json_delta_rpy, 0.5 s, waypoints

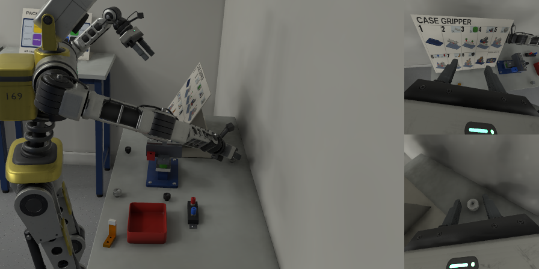R 674 24 35, 67 50 -54, 59 -80 0, 50. L 393 354 329, 66 -34 -67, -46 -89 0, 62. Base. Camera 99 -1420 821, 27 87 -42, 96 -26 8

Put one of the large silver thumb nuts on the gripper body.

{"right": {"position": {"x": 0.5, "y": 1.5, "z": -10.2}, "rotation": {"roll": -0.1, "pitch": 0.0, "yaw": -0.1}}, "left": {"position": {"x": -0.8, "y": 0.8, "z": 0.3}}}
